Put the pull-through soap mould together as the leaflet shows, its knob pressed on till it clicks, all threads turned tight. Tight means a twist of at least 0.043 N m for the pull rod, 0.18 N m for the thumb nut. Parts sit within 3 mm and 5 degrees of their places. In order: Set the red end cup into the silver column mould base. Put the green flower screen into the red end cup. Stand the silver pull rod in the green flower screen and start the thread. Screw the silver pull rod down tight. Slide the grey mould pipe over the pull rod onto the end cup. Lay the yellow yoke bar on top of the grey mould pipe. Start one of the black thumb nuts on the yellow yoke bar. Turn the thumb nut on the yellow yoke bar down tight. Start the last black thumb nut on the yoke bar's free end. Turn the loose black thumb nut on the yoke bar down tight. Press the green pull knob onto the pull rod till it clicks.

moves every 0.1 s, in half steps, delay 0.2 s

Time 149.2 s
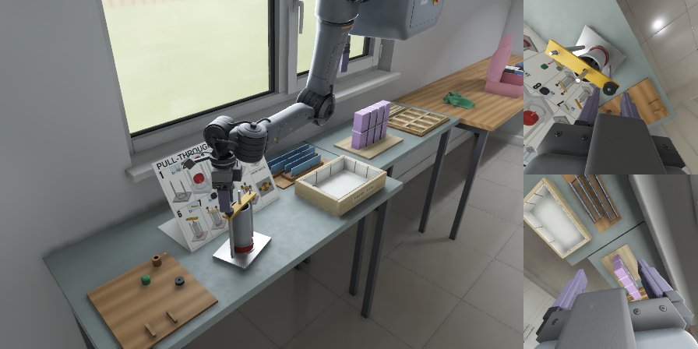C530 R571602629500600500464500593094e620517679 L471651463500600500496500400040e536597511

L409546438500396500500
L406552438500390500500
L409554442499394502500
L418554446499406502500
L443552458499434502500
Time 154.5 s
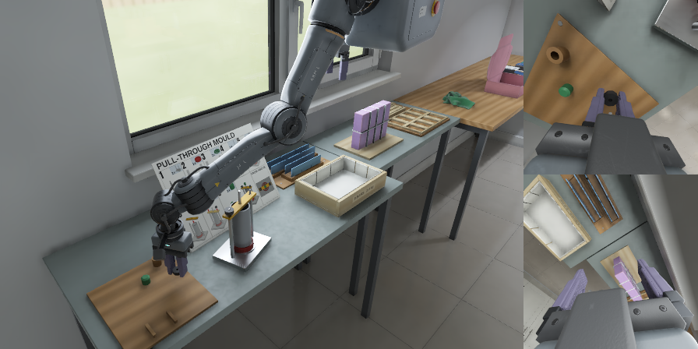C530 R571610629500600500464500593094e620525679 L437690441500600500596500471025e511594472

hold
Le498496492
Le496490479
Le493486473
Le492484471
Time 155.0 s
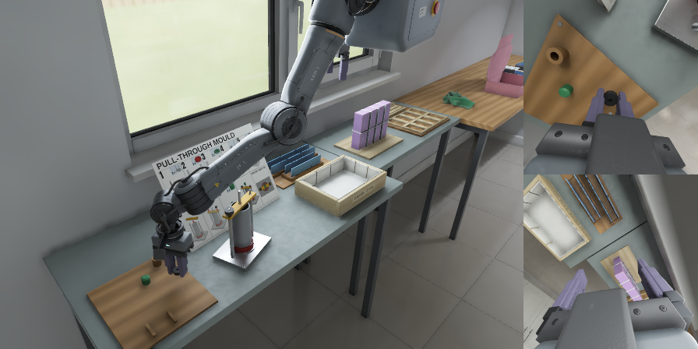C530 R571610629500600500464500593094e620525679 L437690441500600500596500471025e511594472

Le489482472
Le486480473
Le483476473
Le480476476
Le479476480
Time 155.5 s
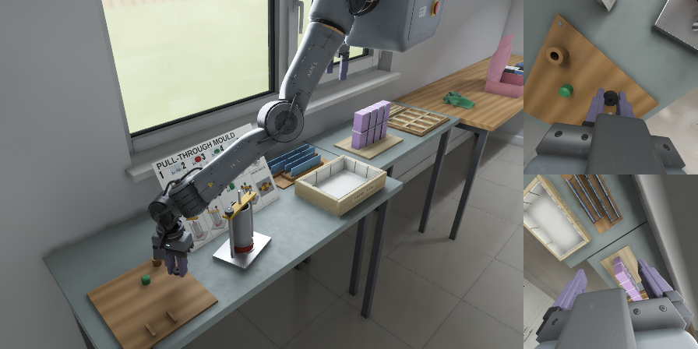C530 R571610629500600500464500593094e620525679 L437690441500600500596500471025e508589464

Le478476482
Le476476485
Le476476490
Le476478493
Le477480495
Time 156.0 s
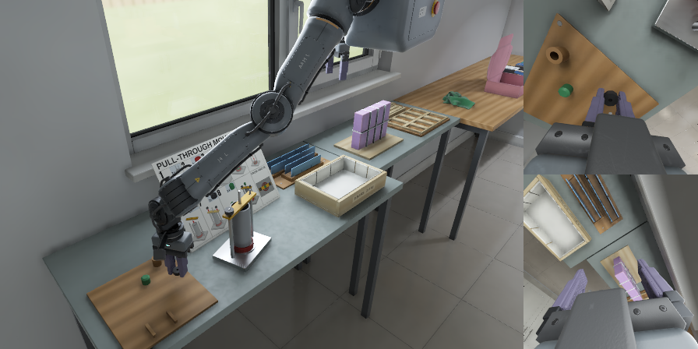C530 R571610629500600500464500593094e620525679 L437690441500600500596500471025e503583459

Le478480498
Le478482501
Le480484502
Le482486503
Le485486502
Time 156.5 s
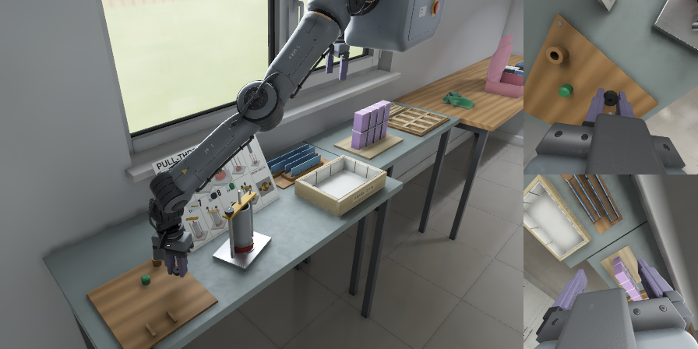C530 R571610629500600500464500593094e620525679 L437690441500600500596500471025e497577458

hold
Le486490503
hold
Le488488500
hold
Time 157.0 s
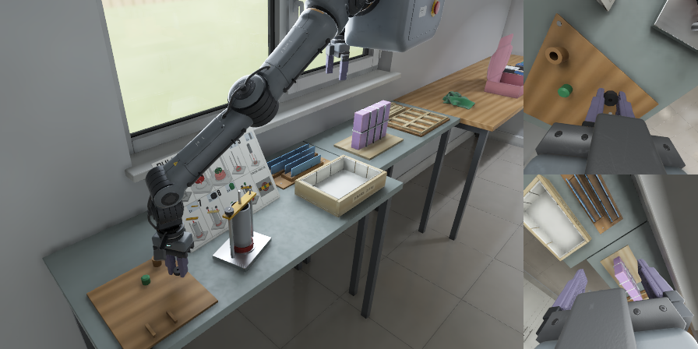C530 R571610629500600500464500593094e620525679 L437690441500600500596500471025e492574459

Le493490496
hold
Le493486493
L500498500
R500500500 L507480507e509470451
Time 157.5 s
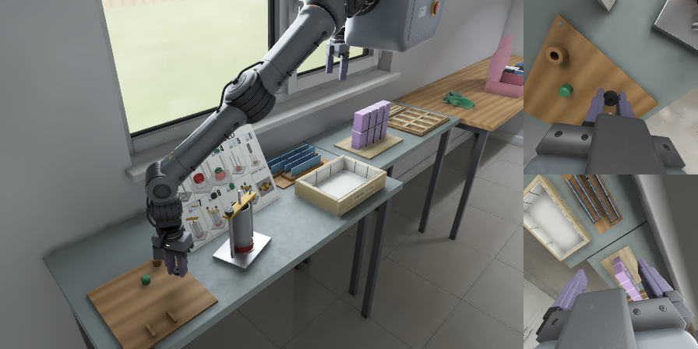C530 R571610629500600500464500593094e620525679 L437690441500600500596500471025e490571458

L514462516
L523446528
L527438547
L535434559
L543428568
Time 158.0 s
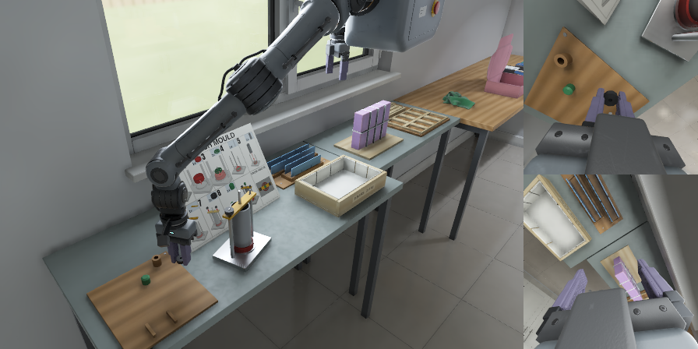C530 R571610629500600500464500593094e620525679 L441681446500600499596500471025e493561445

L549422577501492498500
L553422582501466498500
L556424581501442498500
L560428579503426499500
L562432575503418499500
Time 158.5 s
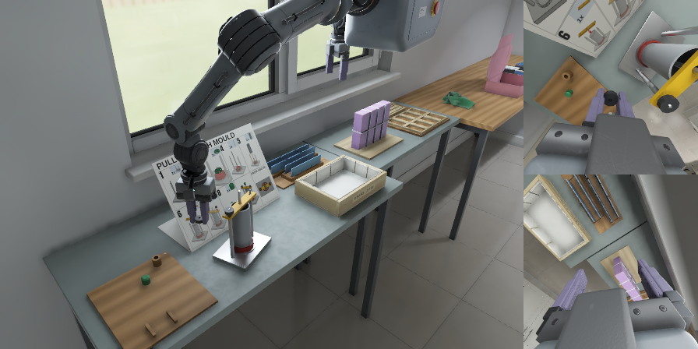C530 R571610629500600500464500593094e620525679 L454661465500600499599500488025e492537434

L571438571501414498500
L579446567500412500500
L584464554500418500500
L585484538501432498500
L567506524501454498500
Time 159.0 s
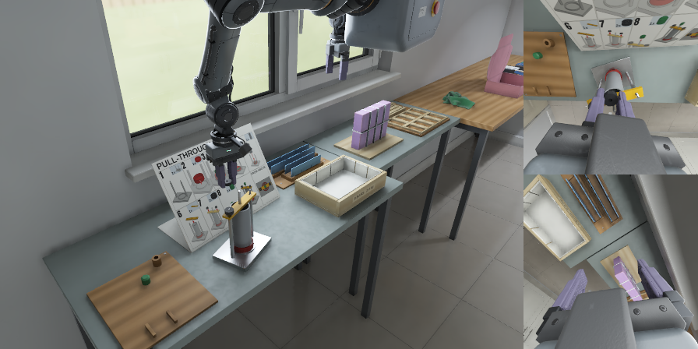C530 R571610629500600500464500593094e620525679 L476644486500600500575500566025e485516439

L543520517500476500500
L523520509500490500500
L506512501
hold
hold
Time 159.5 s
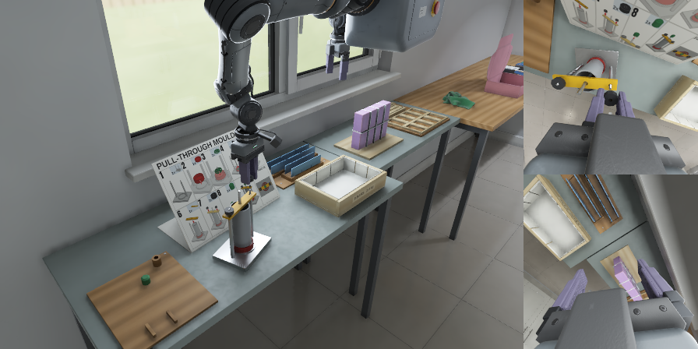C530 R571610629500600500464500593094e620525679 L487646489500600500558500582025e487522437

L500500500
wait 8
L500510500
L501522498
L503526499
L500524500
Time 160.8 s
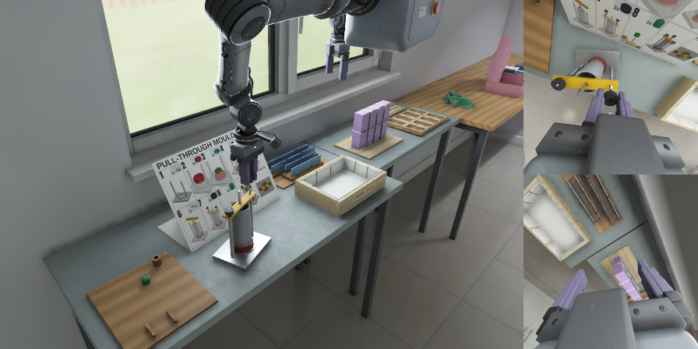C530 R571610629500600500464500593094e620525679 L486648489500600500558500581025e488524436

L499518502
L499514502
L498512499
L500512500
L501518498
